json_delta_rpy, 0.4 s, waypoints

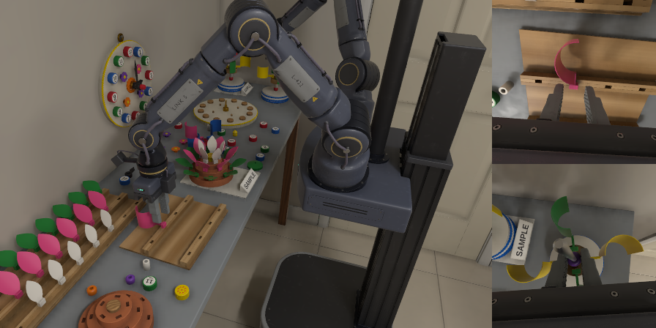R 406 -575 147, 12 -53 -84, -97 -23 0, 18. L 455 403 64, -7 0 -100, -4 -100 0, 29. Base. Camera 52 1056 680, 24 -81 -53, -95 -31 4

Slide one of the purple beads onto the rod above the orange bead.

{"right": {"position": {"x": 0.2, "y": 0.2, "z": -12.1}, "rotation": {"roll": 0.0, "pitch": -0.1, "yaw": 0.0}, "grip": 0.30}, "left": {"position": {"x": -0.1, "y": 0.2, "z": 0.0}}, "base": {"forward": -0.1, "left": 0.1, "turn_left": 0.0}}
